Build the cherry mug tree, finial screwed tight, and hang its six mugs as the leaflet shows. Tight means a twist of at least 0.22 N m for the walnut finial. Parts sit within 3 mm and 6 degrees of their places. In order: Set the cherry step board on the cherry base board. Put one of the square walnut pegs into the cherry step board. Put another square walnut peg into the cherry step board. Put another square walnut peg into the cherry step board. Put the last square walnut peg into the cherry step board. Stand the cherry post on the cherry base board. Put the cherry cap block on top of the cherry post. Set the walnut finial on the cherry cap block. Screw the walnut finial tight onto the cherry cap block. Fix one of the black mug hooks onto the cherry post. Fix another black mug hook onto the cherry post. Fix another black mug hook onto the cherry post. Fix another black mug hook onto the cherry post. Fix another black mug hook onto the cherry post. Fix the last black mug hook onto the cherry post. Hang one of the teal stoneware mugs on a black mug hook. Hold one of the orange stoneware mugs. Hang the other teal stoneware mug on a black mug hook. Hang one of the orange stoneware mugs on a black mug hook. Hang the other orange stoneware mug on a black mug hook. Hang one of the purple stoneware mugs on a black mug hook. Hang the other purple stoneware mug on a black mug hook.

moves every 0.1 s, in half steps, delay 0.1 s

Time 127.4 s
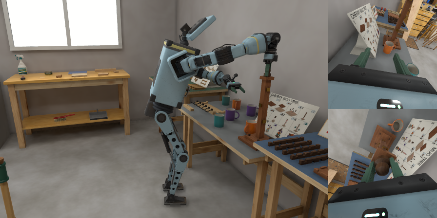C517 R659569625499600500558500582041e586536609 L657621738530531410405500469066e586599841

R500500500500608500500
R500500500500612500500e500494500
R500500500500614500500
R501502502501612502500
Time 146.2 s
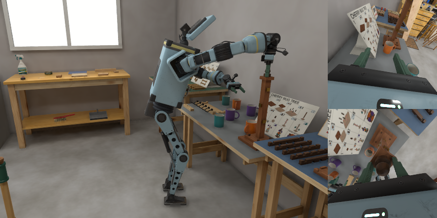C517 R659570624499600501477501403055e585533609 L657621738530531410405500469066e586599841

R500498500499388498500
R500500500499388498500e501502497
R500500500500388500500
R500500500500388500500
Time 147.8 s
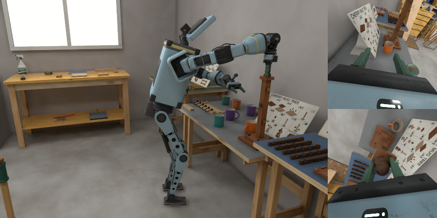C517 R659569625500600500553500585041e586536609 L657621738530531410405500469066e586599841

R500500500500558500490e500496500
R500502500500596500500
R501500502500610500500e501490502
R500500500501614502500
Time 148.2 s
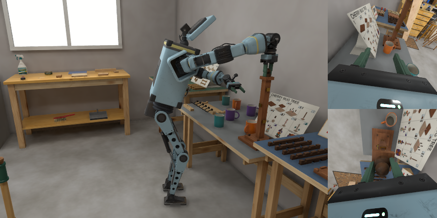C517 R659570625500600500591500541042e586535609 L657621738530531410405500469066e586599841

R502500499499616503500
R500500500500614500500e500492500
R500500500500614500500
R500500500500616500500
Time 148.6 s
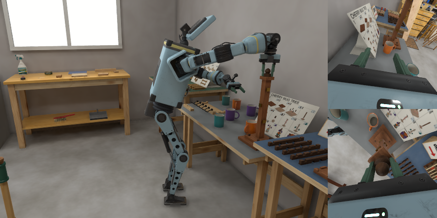C517 R659569625500600500591500458041e585534609 L657621738530531410405500469066e586598841

R500500500499616503500
R500500500501614502500e500492500
R500500500501614502500
R500500500500614500500
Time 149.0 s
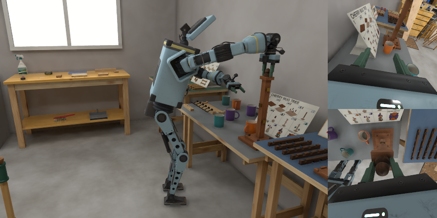C517 R659569624500600500527500404042e585533609 L657621738530531410405500469066e586598841

R500502500501614502500e500492500
R500502500501614502500
R500500500499616503500
R500500500500614500500e498494501 Le501502502
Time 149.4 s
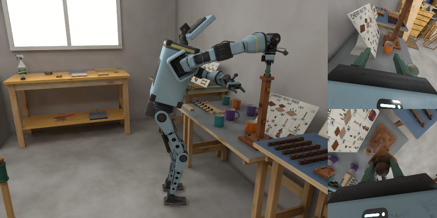C517 R659570624499600500445499416041e585532610 L657621738530531410405500469066e586598841

R500500500500616500500
R500500500500618500500
R500500500500620500500e499490503
R500500500500620500500
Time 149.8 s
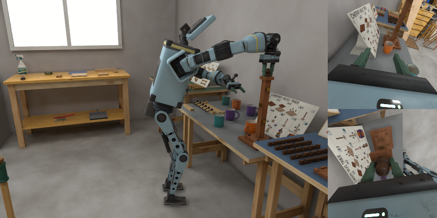C517 R659570624500600500401500489042e585531610 L657621738530531410405500469066e586599841

R500500500498620501500
R500500500499620503500e500492504
R500500500501598502500
R498500501500550500500
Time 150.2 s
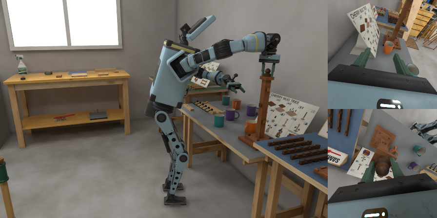C517 R659570624500600500425500566041e584529610 L657621738530531410405500469066e586599841

hold
hold
R500500500501502502500
hold
hold
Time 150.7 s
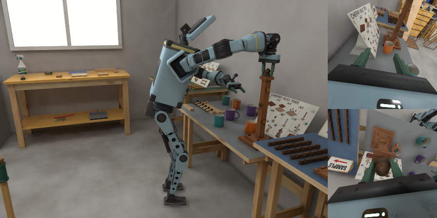C517 R659570624500600500429500570041e584529610 L657621738530531410405500469066e586599841

R501500502500502500514
hold
hold
hold
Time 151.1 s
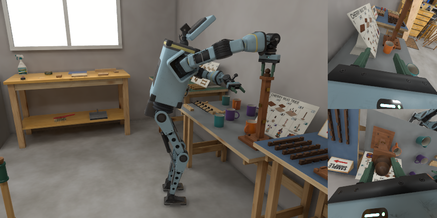C517 R659570625500600500429500571055e584529610 L657621738530531410405500469066e586599841

hold
hold
R500482500
R500462500
R500440500
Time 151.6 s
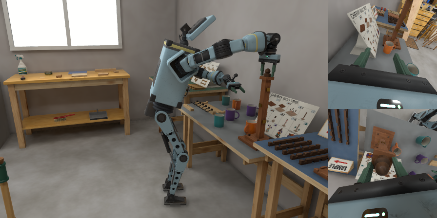C517 R659567625500600500429500571055e585528611 L657621737530531410405500469066e586599841

R502430504500498500500e506464526
R507452525496488497500e510468526
R510484550491474495500
R507514576488460493500
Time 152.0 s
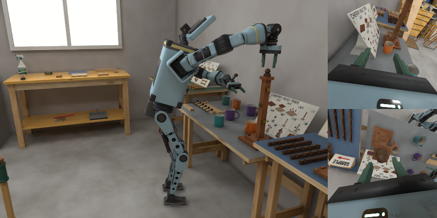C517 R660556628501600499425502566055e586522616 L657621738530531410405501469066e586599841

R500530595485450492479
R483552594484446490500
R468572586484444490500e490512483
R458584575486444489500e488516479
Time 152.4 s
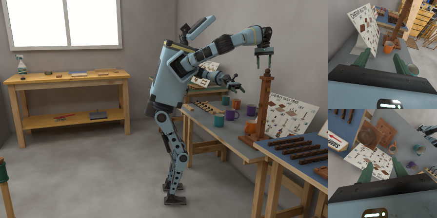C517 R658565648510599488406514533055e586524615 L657621738530531410405500469066e586599841

R453588569486444489500e491520480
R451592565485446492500e499520487
R451592565485446492500
R451592565484446490500
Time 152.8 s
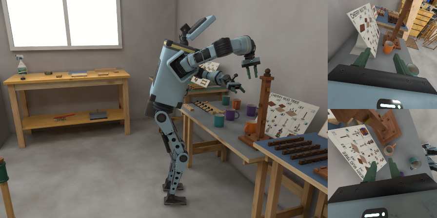C517 R648584663524596483403523489034e586528613 L657621737530531410405500469066e586599841

R453588560487448491500
R461570549489456492500
R471550536493468494500e518506514
R485526520496484497500
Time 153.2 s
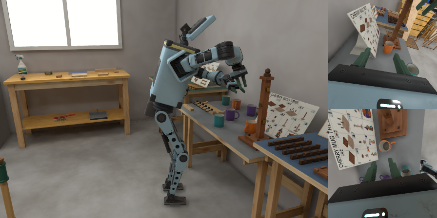C517 R639602675537592485415526453034e590532615 L657621738530531410405500469066e586599841

R496508506
hold
hold
hold
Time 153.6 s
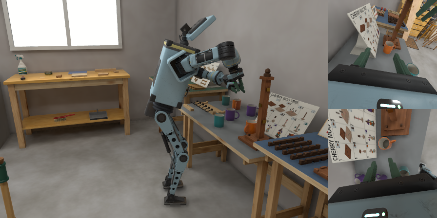C517 R638604677538591485418526449034e591532615 L657621738530531410405500469066e586599841

hold
B500501500
B499505500
B497511500
B495516500
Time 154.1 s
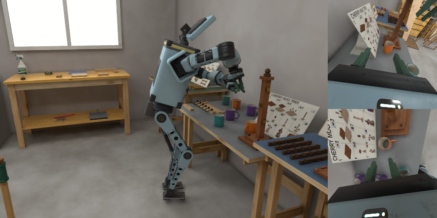C517 R638604678538591486418526450034e590532617 L657621738530531410405500469066e586599844

B494521500
B493526499
B493530499
B492532499
